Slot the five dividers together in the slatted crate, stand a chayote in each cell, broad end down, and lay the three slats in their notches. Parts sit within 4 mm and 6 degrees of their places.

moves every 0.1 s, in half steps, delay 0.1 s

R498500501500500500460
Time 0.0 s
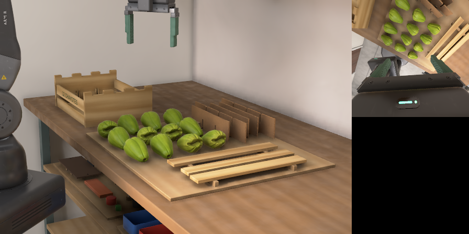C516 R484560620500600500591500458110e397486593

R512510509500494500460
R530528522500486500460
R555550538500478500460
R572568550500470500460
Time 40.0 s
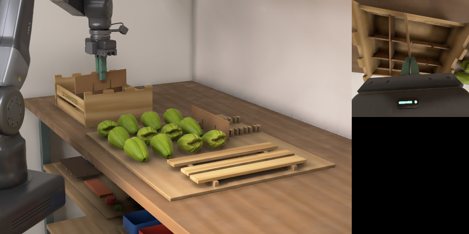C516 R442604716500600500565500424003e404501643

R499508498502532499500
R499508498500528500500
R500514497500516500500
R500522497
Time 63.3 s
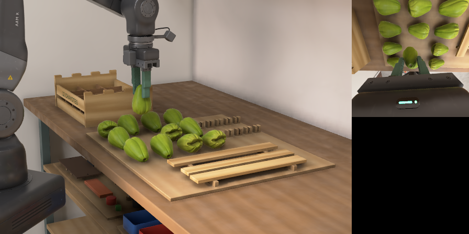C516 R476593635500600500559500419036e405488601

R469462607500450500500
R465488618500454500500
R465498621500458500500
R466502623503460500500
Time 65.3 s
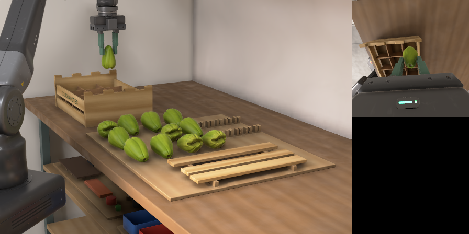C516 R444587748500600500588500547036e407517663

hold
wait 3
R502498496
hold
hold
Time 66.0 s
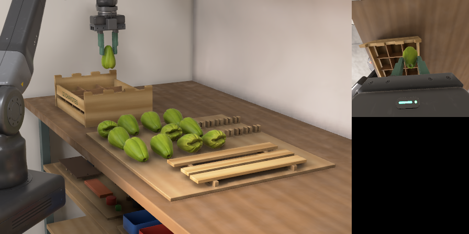C516 R445587748500600500589500546036e407517663

hold
R500522497
R502550496
R501564494
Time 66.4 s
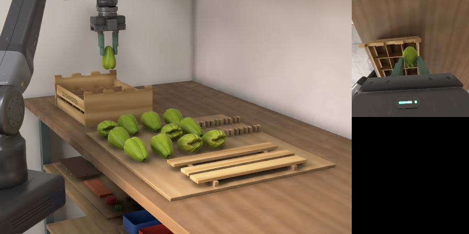C516 R445589747500600500589499546036e407517663

R499564496
R499562498501500502500
R499560498
R500552497500500500500
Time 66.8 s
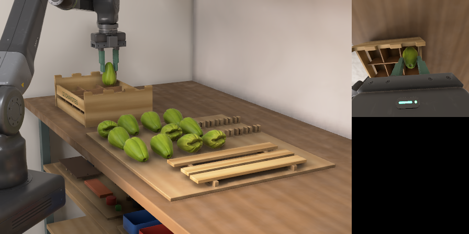C516 R445603747500600500589500546036e408519665

R500546497
R499534498
R499522498500500500510
R500510497500500500508
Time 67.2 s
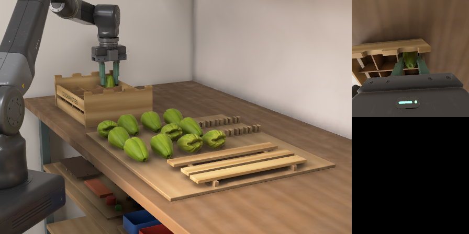C516 R445614747500600500589500546036e409522668

R500504497
hold
hold
hold
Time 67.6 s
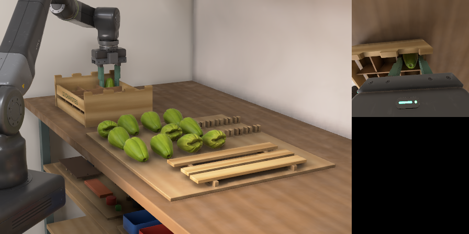C516 R445615747500600500589500546044e409522668

hold
hold
R499466498
R501432494
R504408472505498504500
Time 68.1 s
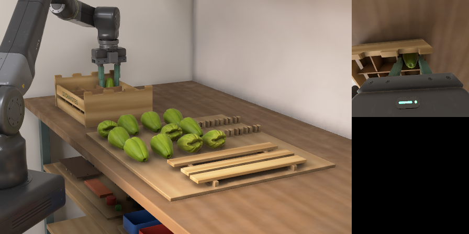C516 R445613747500600500589500546044e409522668

R509408443509498505520
R516438407509498505500
R521478380508496504500
R523498370508496504500
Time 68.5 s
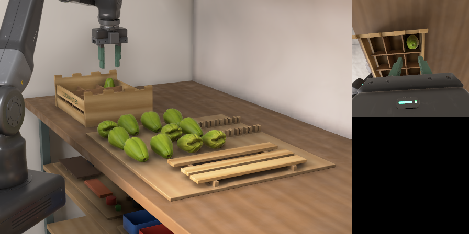C516 R447596736497600505588500548044e408509654

R522502366508498504500
R522502366506498505500
R521502367506498505500
R522502369506498505500
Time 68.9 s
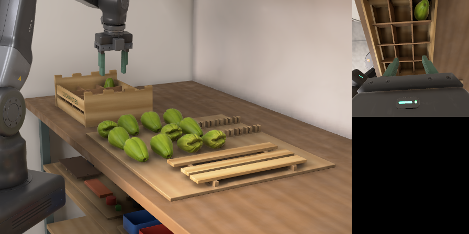C516 R452597707493599512587500550064e408497632

R521502367506498505500
R521502367506496505500
R522502369508496504500
R522502369508498504500
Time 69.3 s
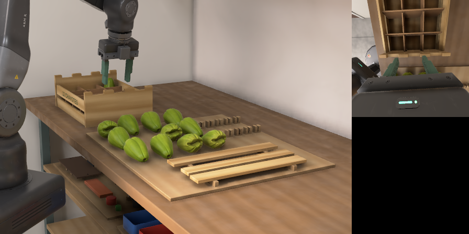C516 R457597679489598518586500551064e406490614

R521502367506498505500
R522502369506496505500
R522504369506496505500
R522504369505498504500
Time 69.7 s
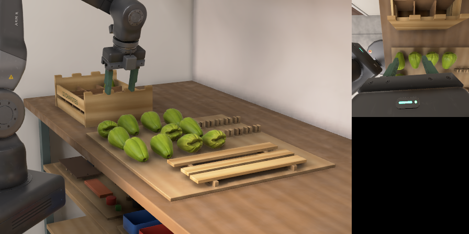C516 R461598650485596524585500553064e403488601

R522504369504498505500
R523514376505498506500
R521528390506496505500
R512536427505496504500
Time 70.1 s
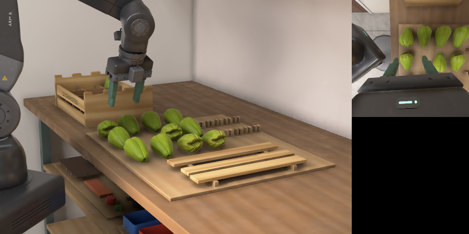C516 R466600623481594529584500554064e404487595

R506538465502498503500
R503526490
hold
hold
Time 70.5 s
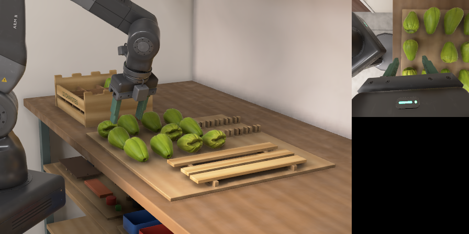C516 R468607613479592532583500556064e412489595

hold
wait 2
R497500502
hold
hold
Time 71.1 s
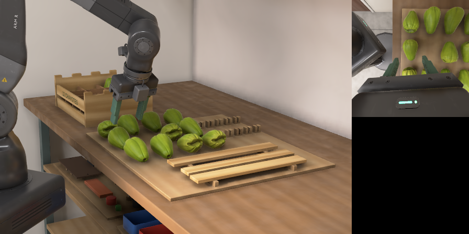C516 R468607613479593531583500556064e412489595

hold
R496520508506500505500
R491540515515500509500
R489550519519502511500
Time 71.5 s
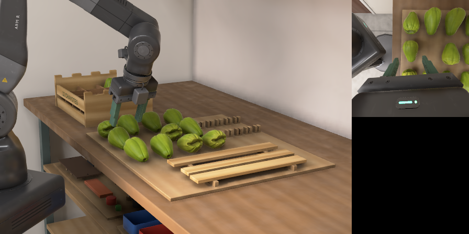C516 R467610614476591534583500556064e414489595

R489550519519502511500
R488550517517500512500
R488546514516500511500
R490532513513500507500
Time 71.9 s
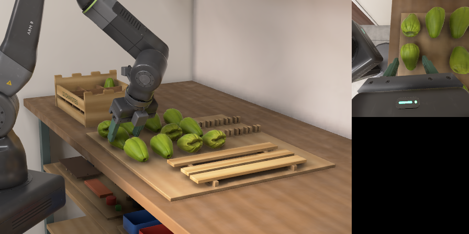C516 R465621618469583546583500555064e429494596

R493518508508502504496
R495508504
hold
R498500501500498500496
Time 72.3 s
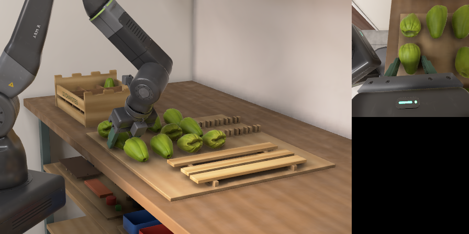C516 R464625619467580551584500555060e436497596

hold
R499498498500500500496
R497498500
R498498501500500500496
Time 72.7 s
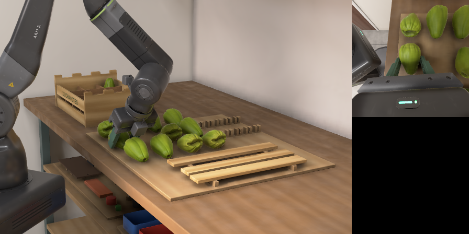C516 R464625619467580550584500555053e437497596

hold
R499500498500500500496
R497500500
R497498500500500500496
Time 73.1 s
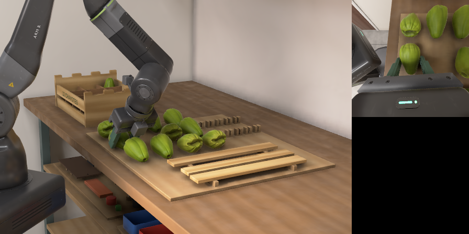C516 R464625619467580550583500555050e437497596

R498498501499500498505
R498496501495500496500
R500490500488500491500
R500484497475500484500
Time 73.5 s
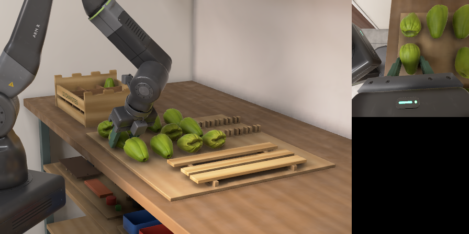C516 R464625619468582548583500555049e435497597

R498482494464500477500
R501482492454502470500
R506484488449504466500
R507484487446504466500
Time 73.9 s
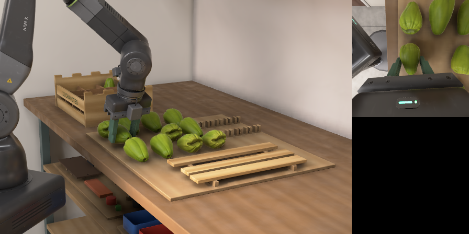C516 R465621617485596522584501554050e420491600

R508484484445506465500
R508484481445506465500
R508486481444506467500
R509488483444506467500
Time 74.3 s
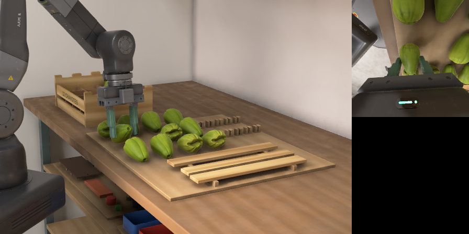C516 R466618614510598482586501551050e408488603

R508488484444506467500
R507488487443506469500
R505490491444504470500
R503498498449502471500
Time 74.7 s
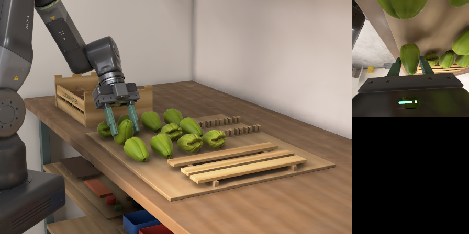C516 R468615611529577443588501547050e412491615

R502506499456502476500
R499506498469500483500
R499504498481500489515
hold
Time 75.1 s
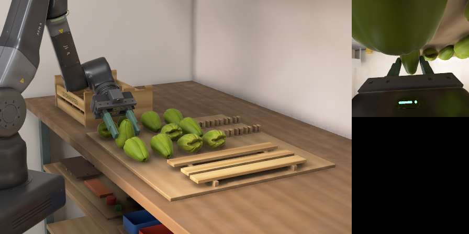C516 R468616610539552425589500546049e420500634

R499502498497500500500
hold
hold
hold
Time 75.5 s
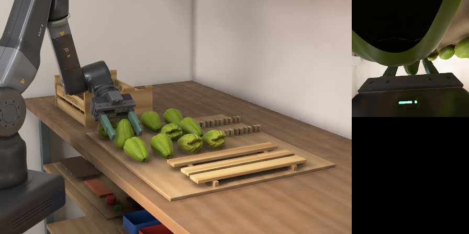C516 R468617610540550423589500546065e421502637

hold
R500496500508500504500
R498496501516500508500
R497496500529502515500
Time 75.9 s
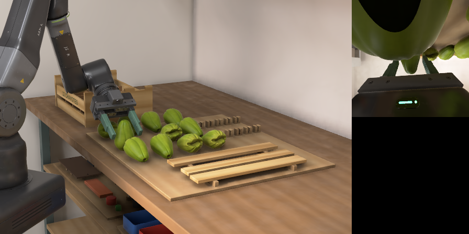C516 R469616611539554425589500546065e420501635

R496494501543506522500
R492492503558520526500
R492494506567538524496
R493496511572560518500
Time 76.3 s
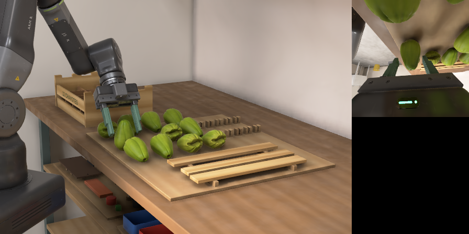C516 R467615611521582446593500536065e413493618

R493494513571578510500
R493494513563588499500
R496496511551592494496
R498498507531592491500
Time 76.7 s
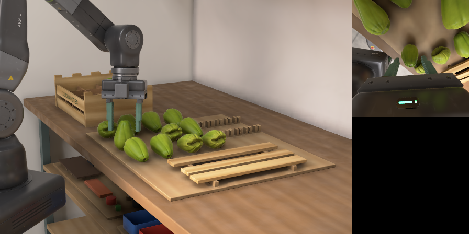C516 R466614614499599488597499478056e408489602

R500500503515590493496
R497502502505584496500
R498502501502574499495
R498502501500552500500
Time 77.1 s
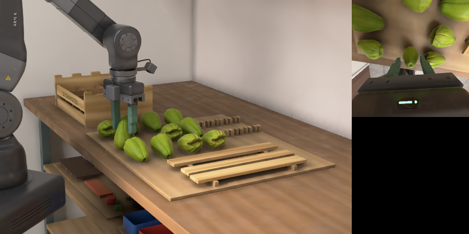C516 R466615614500600500564500423047e406488599

R500504500500532500500
R500502500500516500500
hold
hold
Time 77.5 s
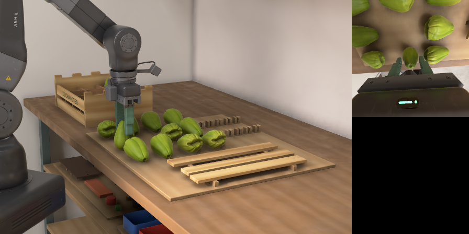C516 R467615614500600500546500411047e406488599

R497500500500498500496
hold
R498500501500500500500
hold
hold
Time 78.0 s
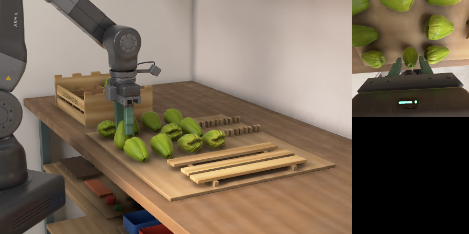C516 R466615614500600500546500411047e406488599

R499498498500500500496
hold
R500500500500500500496
R498500501
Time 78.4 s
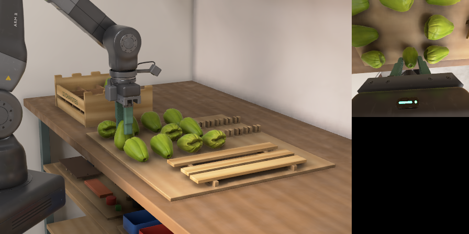C516 R466615614500600500546500411040e406488599

R498500501500500500496
hold
R500500500500500500496
R500494500500500500505
R500470500
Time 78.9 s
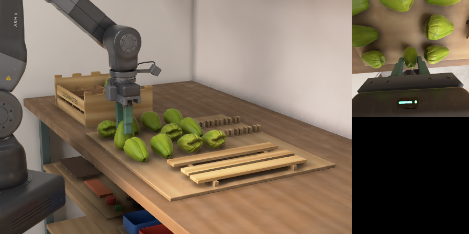C516 R466615614500600500546500411036e406488599

R498438501500498500500
R495402506500486500500
R492384519500472500500
R482398552500460500500
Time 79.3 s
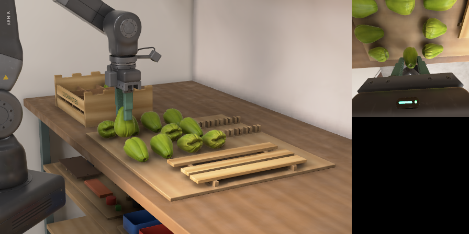C516 R466603615500600500550500413036e397487594

R475424588500452500500
R467458614500452500500
R463486625501454502500
R461500629501456502500
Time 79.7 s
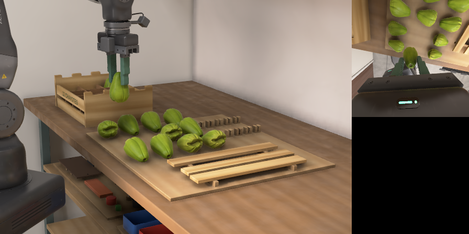C516 R461586631501600500575499433036e389486590

R462502631501458502500
R462504631501460502500
R461504629501460502500
R459502630503458500500
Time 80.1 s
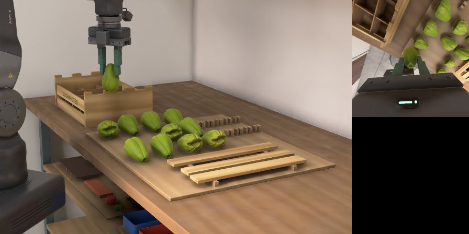C516 R453586659500600499591500459036e396487599

R459502630503458500500
R461502629500458500500
R461502629500458500500
R461502629501458502500
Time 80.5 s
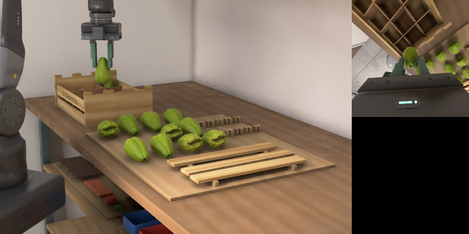C516 R445586686500600499599500489036e400490615

R461504629503458500500
R461504629503458500500
R460502628501460502500
R462502621501462502500
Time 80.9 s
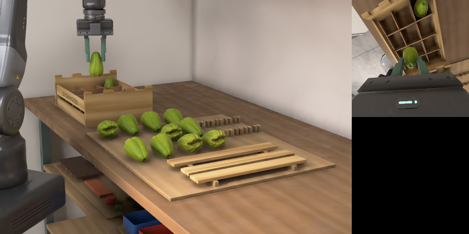C516 R437587714500600500598500520036e401497635

R468502609502464499500
R476502580502474499500
R484500548501484502500
R493498521
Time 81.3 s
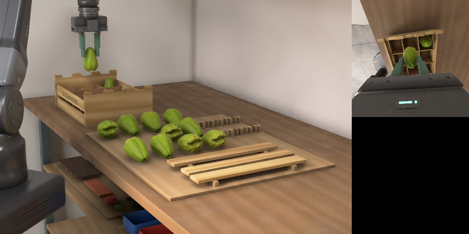C516 R430587737500600499590500544036e400506652

hold
R500498497502500499500
hold
hold
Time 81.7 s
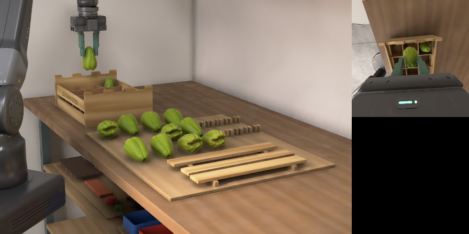C516 R429587740500600500588500547036e400508654

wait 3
R500498497
hold
hold
R501524494
R501550494
R502564496
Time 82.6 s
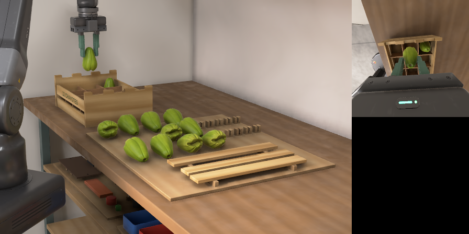C516 R429589739500600500588500547036e400508654

R500564497
R500562497
R500558497
R500554497
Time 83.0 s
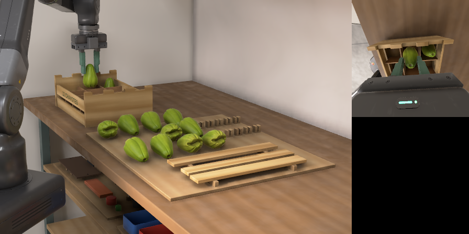C516 R429603739500600500588500547036e400511657

R499546498
R499534498
R500524497500500500510
R500512497500500500508
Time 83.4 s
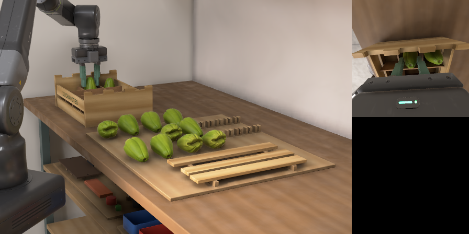C516 R429614739500600500588500547036e401513661

hold
hold
hold
hold
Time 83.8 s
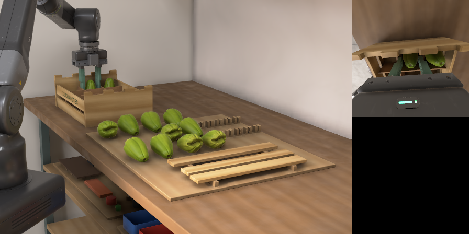C516 R429616739500600500588500547044e401514661

R500466497
R504432495
R517408479504498502500
R534410459508496504520
